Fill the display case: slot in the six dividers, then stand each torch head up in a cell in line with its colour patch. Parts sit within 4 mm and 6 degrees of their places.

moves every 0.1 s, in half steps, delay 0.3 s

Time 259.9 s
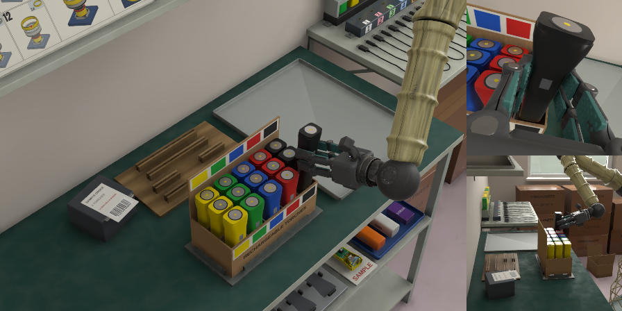C544 R539779541431531565570507571039e618685587

R494552496503500492500
R491544491507500492500
R495528491506500495500
hold
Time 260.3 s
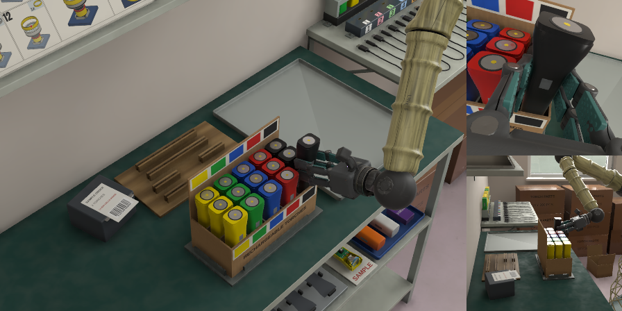C544 R538788542432533565570505571039e614691587

hold
hold
hold
R500500500502500499510
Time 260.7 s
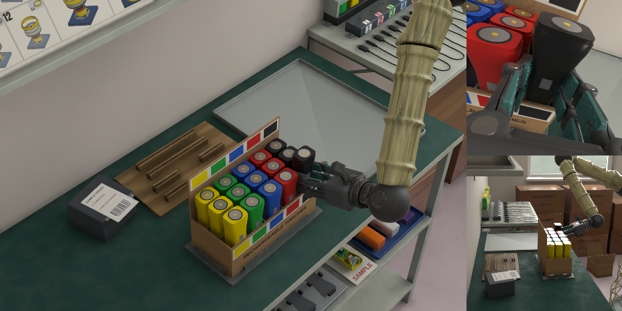C544 R537795540433533567571500571039e609694583

R500498500502500499505
R500498500500500500500
hold
R500500500500500500505
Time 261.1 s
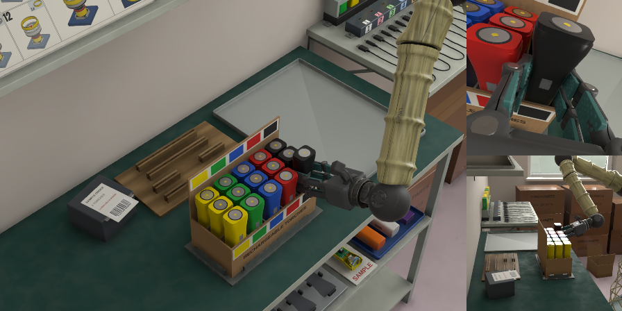C544 R537795541433533567570500571044e609693583

hold
hold
hold
hold
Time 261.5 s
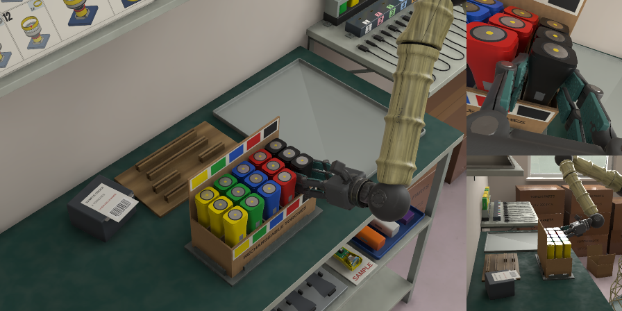C544 R537795541433533567570500571050e609693583

hold
hold
hold
hold
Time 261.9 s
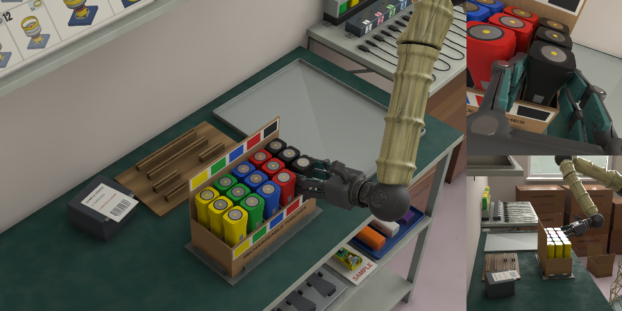C544 R537795541433533567570499571054e609693583

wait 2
R505486497
R509474495
R512460492
R512454489
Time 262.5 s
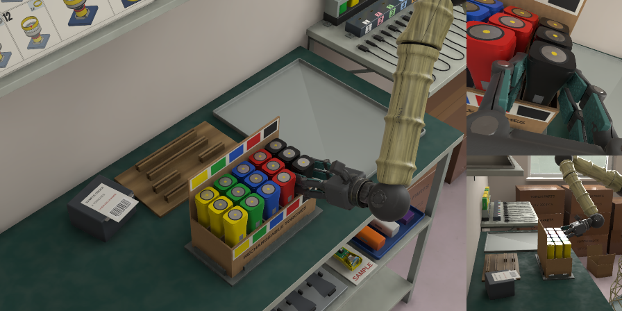C544 R537795541433533567570499571054e609693583

R514450488e521472505
R515448486
R527444477
R541440470
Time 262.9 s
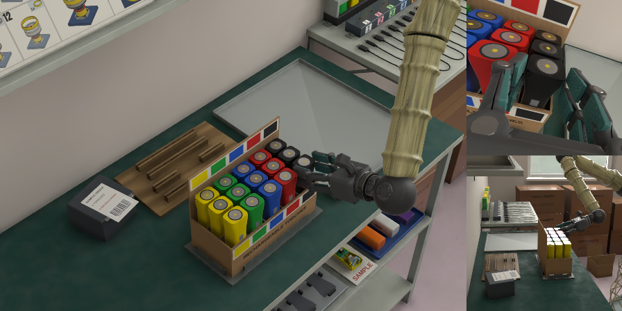C544 R539787539433533567570500571054e612688583

R558444464
R567454463e518452477
R555468472e512444462
R535482480e508458467
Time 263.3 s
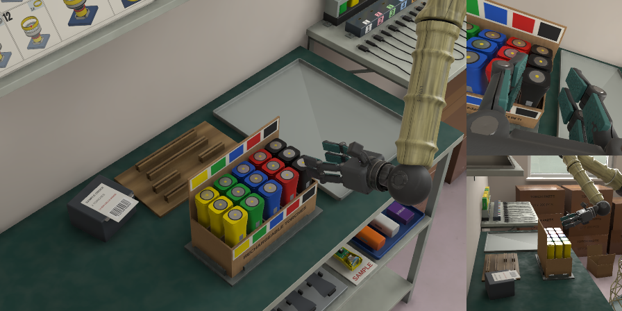C544 R545775535433533566570500571055e617680583

R515492490
hold
hold
hold
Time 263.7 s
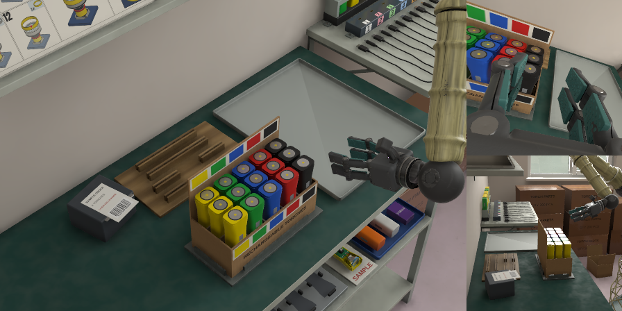C544 R557768529433533566570500571054e620670578

hold
hold
hold
hold
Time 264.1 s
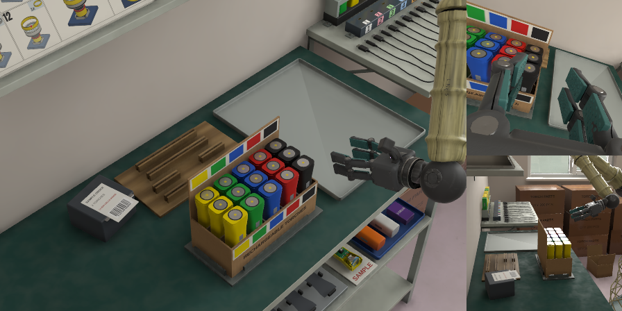C544 R557768529433533567570500571054e621670577

hold
hold
hold
hold
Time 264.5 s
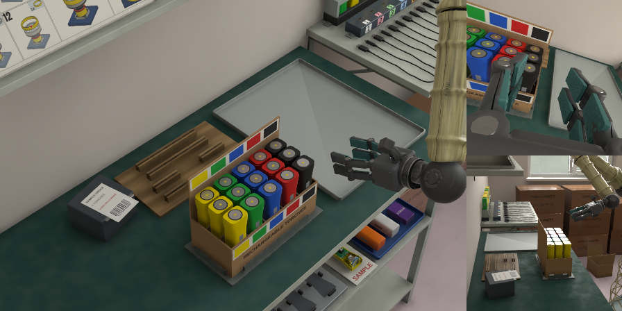C544 R557768529433533567571500571054e621670577

hold
hold
hold
hold
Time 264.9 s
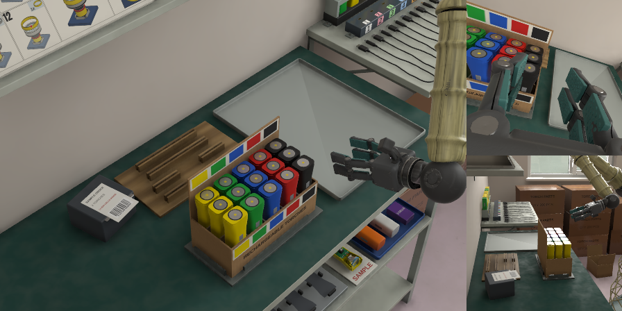C544 R557768529433533567570500571054e621670577

hold
hold
hold
hold
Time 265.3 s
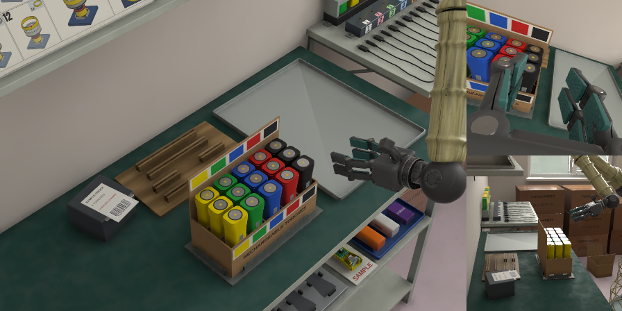C544 R557768529433533567570500571054e621670577

done
